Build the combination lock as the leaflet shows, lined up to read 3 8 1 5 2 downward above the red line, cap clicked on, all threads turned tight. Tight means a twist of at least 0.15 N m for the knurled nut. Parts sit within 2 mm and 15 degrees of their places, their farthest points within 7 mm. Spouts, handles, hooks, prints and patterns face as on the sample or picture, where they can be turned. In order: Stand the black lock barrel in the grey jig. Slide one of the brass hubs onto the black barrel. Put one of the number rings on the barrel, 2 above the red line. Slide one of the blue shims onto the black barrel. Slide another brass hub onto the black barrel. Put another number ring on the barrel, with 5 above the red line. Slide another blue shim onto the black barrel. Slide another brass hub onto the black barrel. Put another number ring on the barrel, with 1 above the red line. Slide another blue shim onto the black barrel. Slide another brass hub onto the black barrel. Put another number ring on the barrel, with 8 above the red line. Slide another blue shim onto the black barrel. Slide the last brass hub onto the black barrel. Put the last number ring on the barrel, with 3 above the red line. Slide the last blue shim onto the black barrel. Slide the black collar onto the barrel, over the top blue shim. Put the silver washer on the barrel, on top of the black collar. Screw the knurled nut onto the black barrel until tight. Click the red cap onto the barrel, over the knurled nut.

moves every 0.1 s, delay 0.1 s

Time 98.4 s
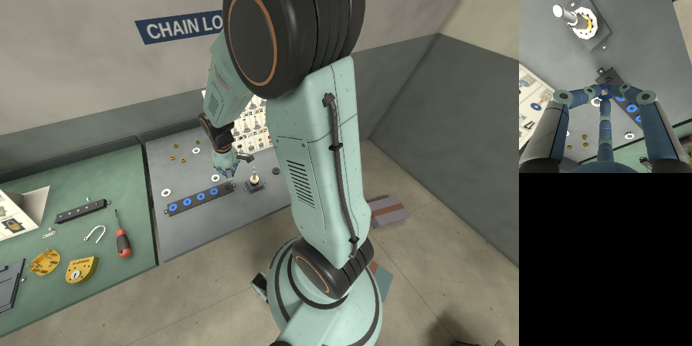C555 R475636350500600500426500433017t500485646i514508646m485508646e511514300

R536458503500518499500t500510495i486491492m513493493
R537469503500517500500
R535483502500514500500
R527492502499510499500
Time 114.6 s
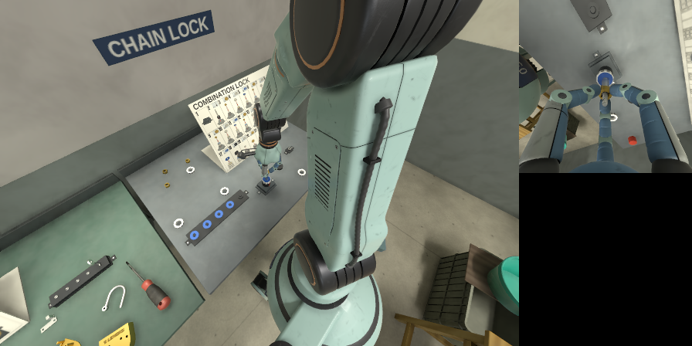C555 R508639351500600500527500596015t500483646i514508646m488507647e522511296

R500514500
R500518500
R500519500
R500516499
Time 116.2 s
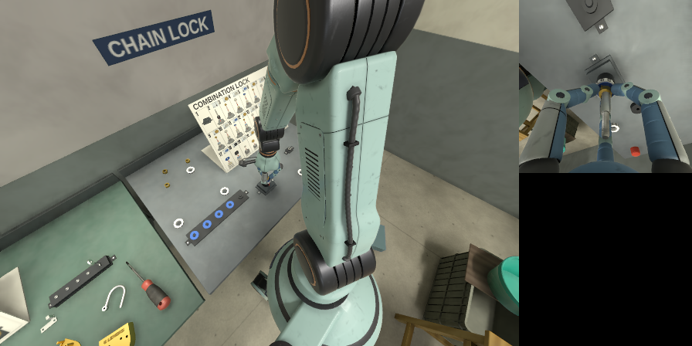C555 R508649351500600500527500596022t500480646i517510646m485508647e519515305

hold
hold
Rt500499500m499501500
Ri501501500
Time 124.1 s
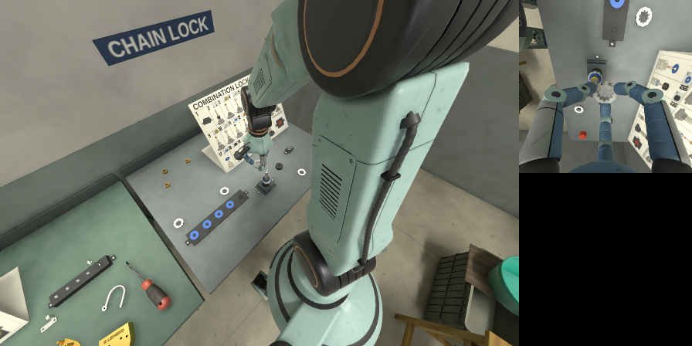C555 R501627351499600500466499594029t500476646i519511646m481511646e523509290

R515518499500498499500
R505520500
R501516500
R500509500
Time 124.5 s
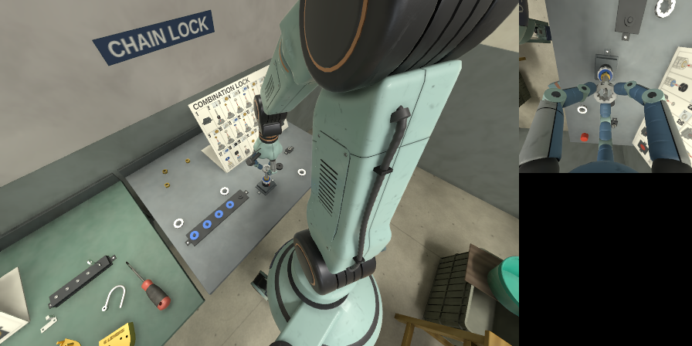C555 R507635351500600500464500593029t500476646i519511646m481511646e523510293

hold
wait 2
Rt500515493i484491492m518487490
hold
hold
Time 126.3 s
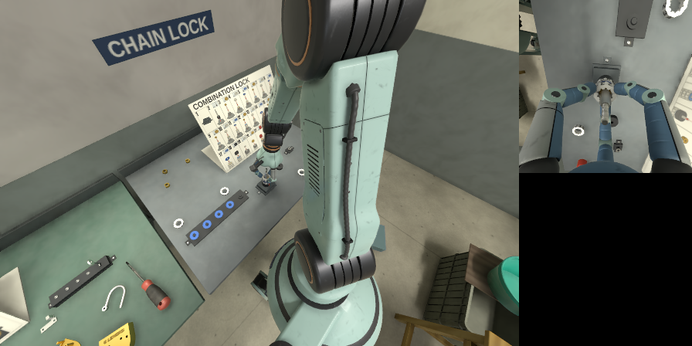C555 R507647351493599493466505594029t500476646i519511646m481511646e521515307

R498502500506499494500
hold
R500500500501500500500
hold
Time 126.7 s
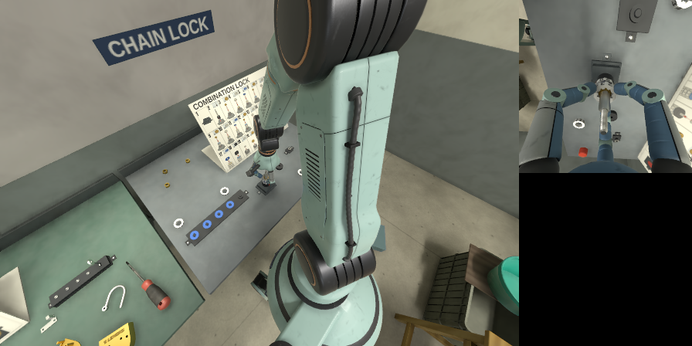C555 R507648351500600500466500594029t500476646i519511646m481511646e519514304

hold
hold
R501502500
R501504500
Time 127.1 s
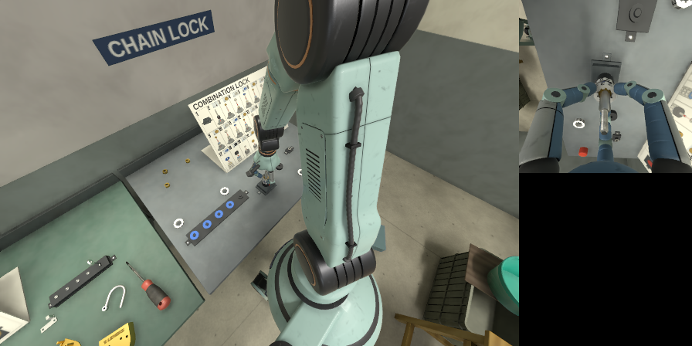C555 R507648351500600500466500594029t500476646i519511646m481511646e519514304

hold
R500501500
hold
hold
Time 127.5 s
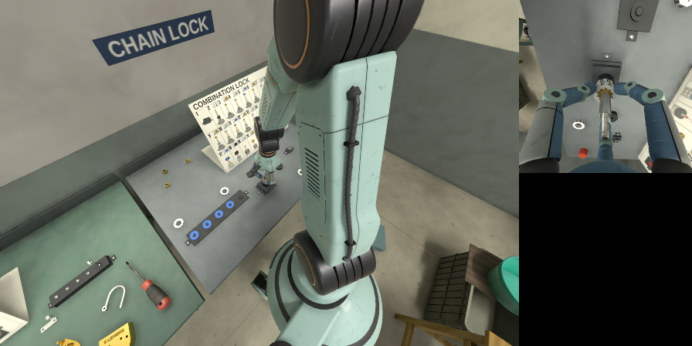C555 R507649351500600500466500594029t500476646i519511646m481511646e519515305

Rt500512495i487492494m514489492
Rt500505498i495497498m506496497
Rt500499500i501500500m499500500
Rt500497500i503502500m498502500
Rt500496500i503502500m497502500
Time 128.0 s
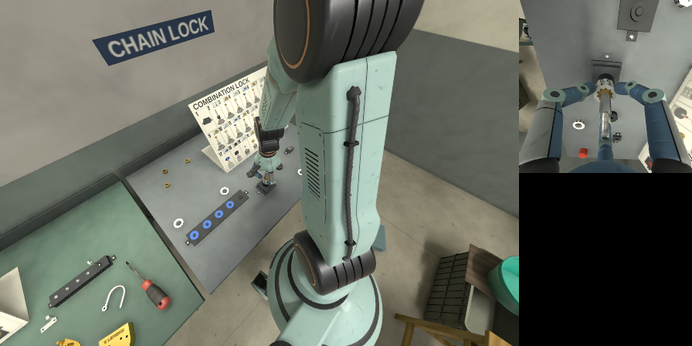C555 R507649351500600500466500594034t500474646i521512646m479512647e519514305

hold
Rt500499500m497502500
Ri502501500
Rm498501500
hold
Ri501500501
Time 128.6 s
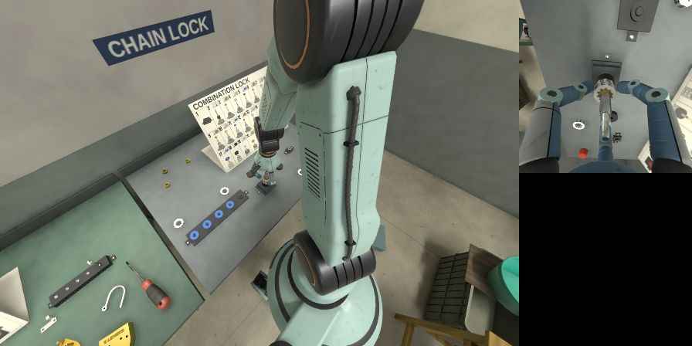C555 R507649351500600500466500594041t500472646i525514647m475514647e519515305

hold
Rt500499501
R500499500t500499500
R500492500
R500483500
R500469501
R500458501
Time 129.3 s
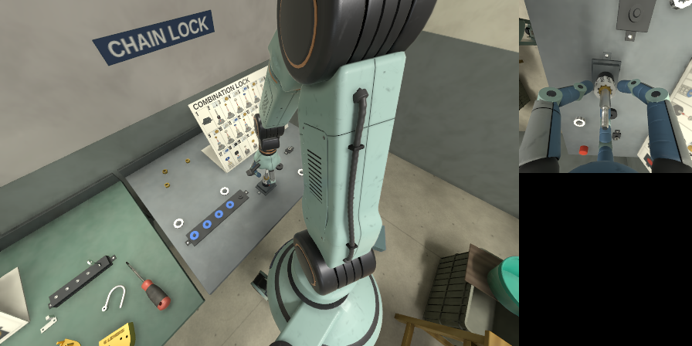C555 R507644351500600500466500594042t500471646i525514647m475514647e521512299

R499457500
R497464500499500500500
R489478498499497500500
R478493495500495500500
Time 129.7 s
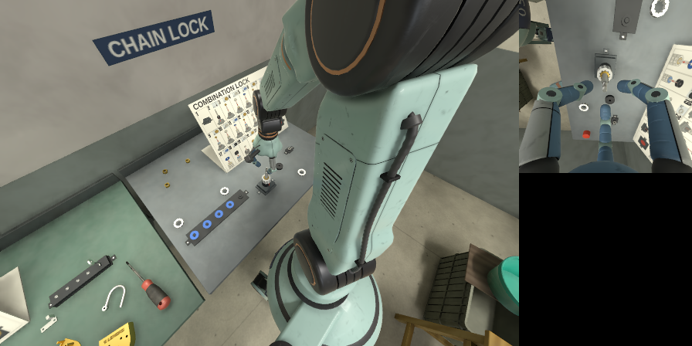C555 R507628351500600500466500594042t500471646i525514647m475514647e524508289

R468510488500494500500
R463523482500493500500
R461532476499493500500
R463536472499494500500
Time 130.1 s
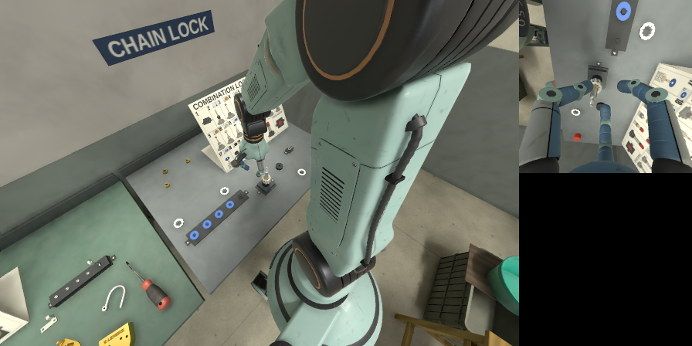C555 R494631346500600500458500591042t500471646i525514647m475514647e522509290

R466537471500496501500
R469538471500496501500
R473533475500496501500
R478527479500497501500
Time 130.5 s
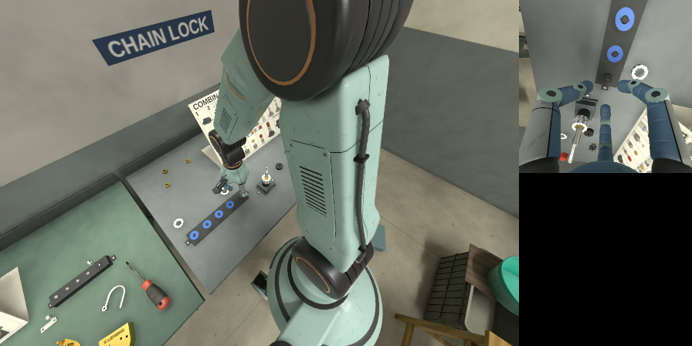C555 R478648333501600500450501587042t500471646i525514647m475514647e508515298

R484520485500498501500
R490513490
R495507495
hold
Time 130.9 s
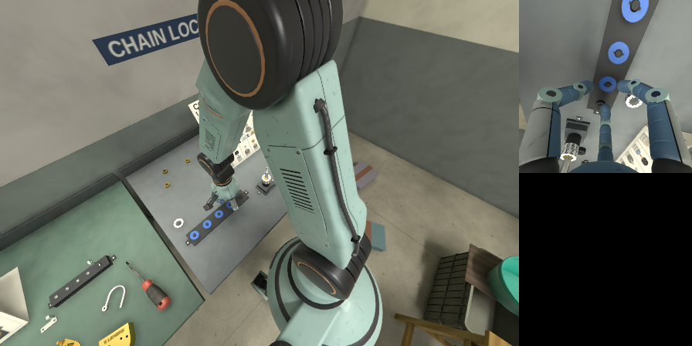C555 R472656327501600500448500586042t500471646i525514647m475514647e502518300

hold
hold
hold
hold
R499505502
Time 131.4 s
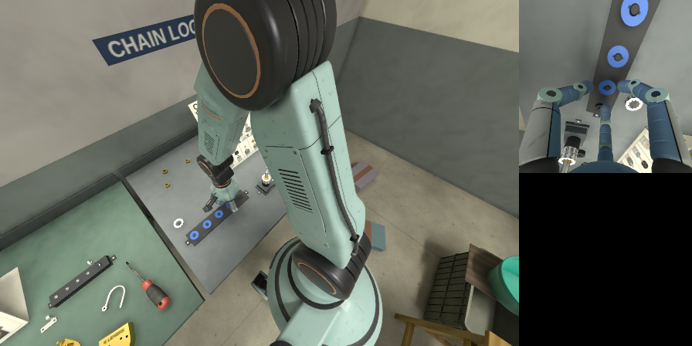C555 R471656327500600500448500586042t500471646i525514647m475514647e502518300

R499510504
R499512503
R499510500
R500506499
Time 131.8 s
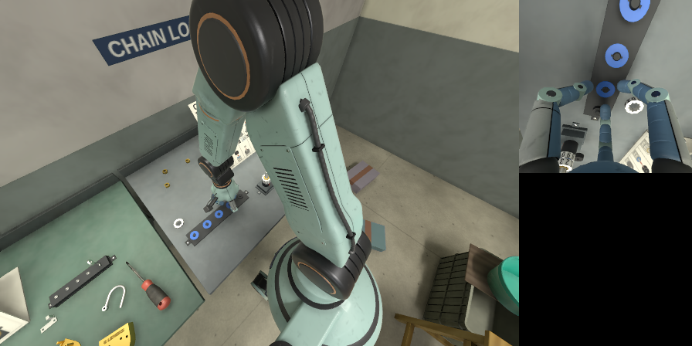C555 R471660328500600500449500586042t500471646i525514647m475514647e499521303

hold
hold
hold
Rt500504501i495497500m505497500
hold
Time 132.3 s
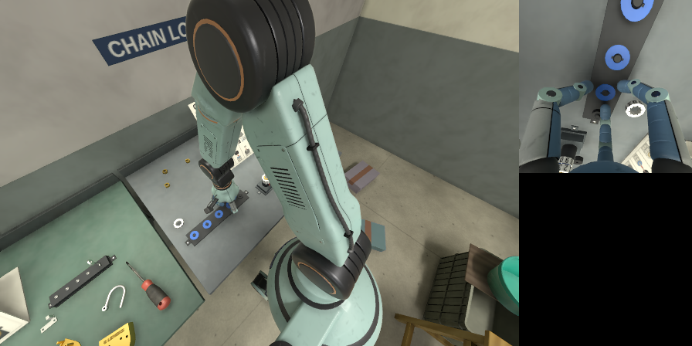C555 R471661328500600500448500586040t500471646i524514647m476514647e498521304

Rt500505500i495497500
Rt500506500i495497500m505497500
Rt500506500i495497500m505497500
Rt500506500i495497500m505497500
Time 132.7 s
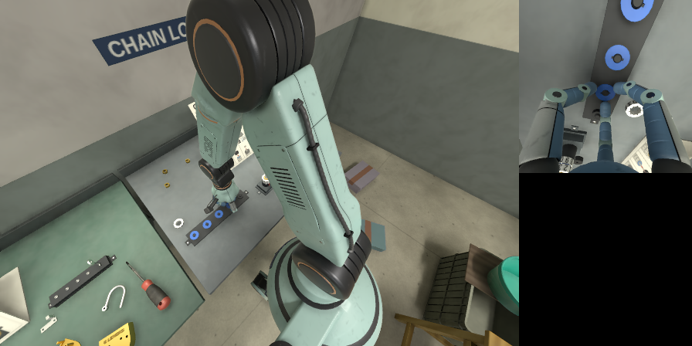C555 R471661328500600500448500586026t500479647i518510647m482510647e498521304

Rt500506500i494497500m505497500
Rt500503499i496498498m504498498
Rt500505497i492496496m508496496
Rt500507497i490495495m509495496
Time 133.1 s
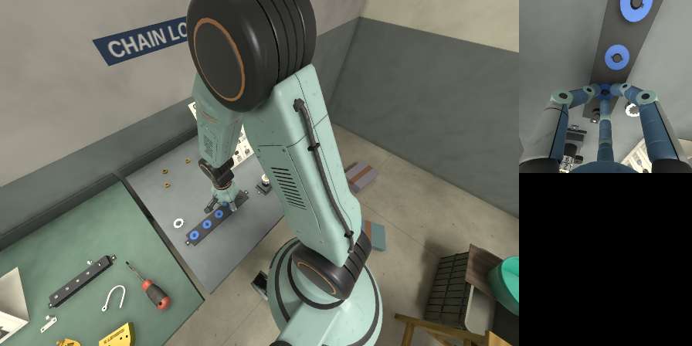C555 R471661328500600500448500586017t500484646i514508646m485508646e499521304

Rt500507498i490494496m510494496
Rt500508497i490494495m511493495
Ri488493494m512493494
Rt500509496i487492493m513492493
Rt500510495i486492492m514491492
R500497500
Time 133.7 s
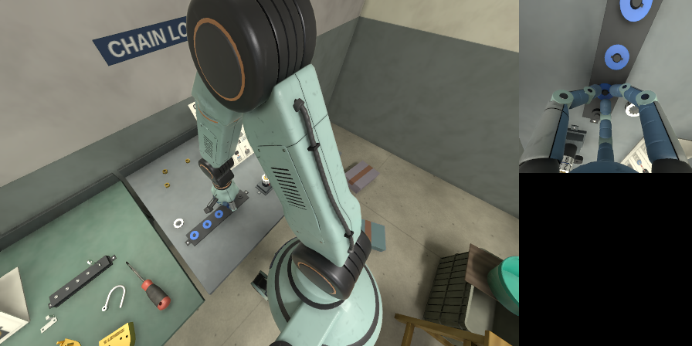C555 R471661328500600500448500586016t500485646i513508647m486509647e499521304

R500489500
R504477503500501500500
R511467508500503500500
R520460513500505500500
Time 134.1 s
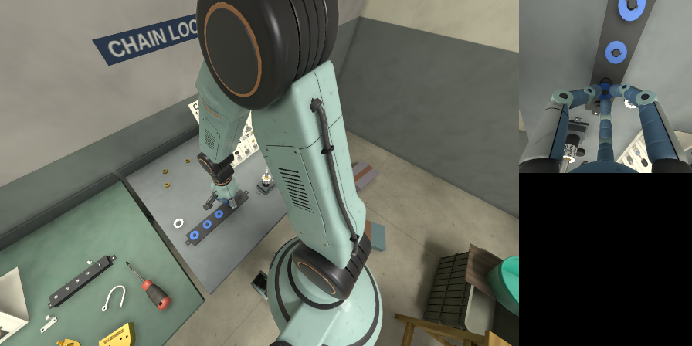C555 R472654329500600500450500586016t500485646i513508647m486509647e503518301

R527459518500507500500
R532460522500508500500
R534462523500508499500
R536465523500508499500
